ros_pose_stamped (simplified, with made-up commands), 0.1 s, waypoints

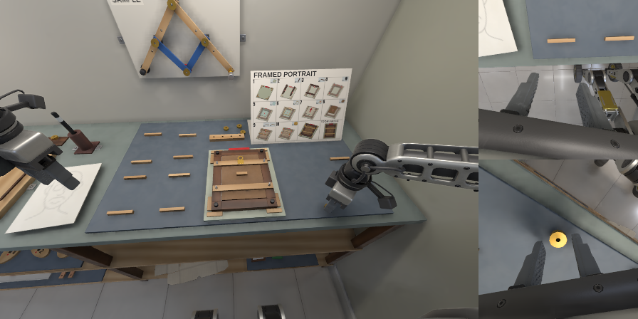R 354 -301 45, 0 -1 -100, -71 70 0, 37. L 349 359 229, 0 0 -100, -26 -97 0, 52. Base. Head -3 48. Camera 119 -5 526, 67 -4 -74, -6 -100 0
right_pose: {position: {x: 0.3544, y: -0.3012, z: 0.0446}, orientation: {x: 0.384, y: -0.923, z: 0.001, w: 0.003}}
right_gripper: {position: 0.0367}
left_pose: {position: {x: 0.3494, y: 0.3587, z: 0.2295}, orientation: {x: -0.992, y: 0.130, z: -0.002, w: 0.001}}
left_gripper: {position: 0.0524}
base: {forward: 0.0000, left: 0.0000, turn_left: 0.000}
head: {pan: -0.060, tilt: 0.837}

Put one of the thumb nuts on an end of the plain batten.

right_pose: {position: {x: 0.3541, y: -0.3017, z: 0.0240}, orientation: {x: 0.384, y: -0.923, z: 0.000, w: -0.003}}
left_pose: {position: {x: 0.3493, y: 0.3581, z: 0.2290}, orientation: {x: -0.992, y: 0.129, z: -0.006, w: 0.003}}
head: {pan: -0.057, tilt: 0.837}
